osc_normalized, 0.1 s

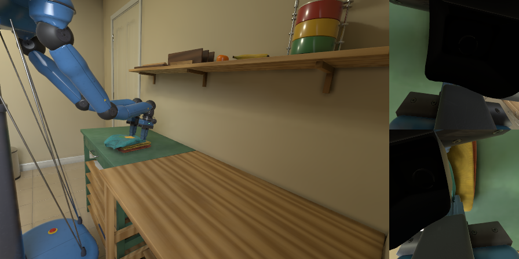R 555 -106 61, -21 1 -98, 97 9 -20, 5. L 541 4 64, -20 -5 -98, -97 -9 20, 7. Base. Camera -145 -1106 397, 76 61 -21, 64 -76 8

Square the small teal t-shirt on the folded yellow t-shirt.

[0.000, 0.000, 0.000, 0.000, 0.000, 0.000, 0.85, 0.000, 0.000, 0.000, 0.000, 0.000, 0.000, 0.91, 0.000, 0.000, 0.000]
